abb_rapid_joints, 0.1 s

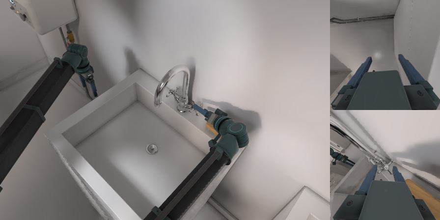R joints -1 233 237 61 -71 -37, 997 45 224, 31 83 -46, 58 -55 -61, 46. L joints 28 235 210 0 -90 -28, 796 571 95, 0 0 -100, 0 -100 0, 80. Torso joints 560. Camera 422 -273 1048, 45 41 -79, 69 -73 2
T_ROB_R: MoveAbsJ [-1.1,233.4,237.2,61.1,-70.7,-36.9], vmax, fine, tool0;
T_ROB_R: g_MoveTo 45.8;
T_ROB_L: MoveAbsJ [28.3,234.9,210.3,0.0,-89.9,-28.2], vmax, fine, tool0;
T_ROB_L: g_MoveTo 80.0;
Set_torso [559.6];

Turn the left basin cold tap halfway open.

T_ROB_R: MoveAbsJ [-1.8,232.9,236.7,59.1,-69.3,-36.0], vmax, fine, tool0;
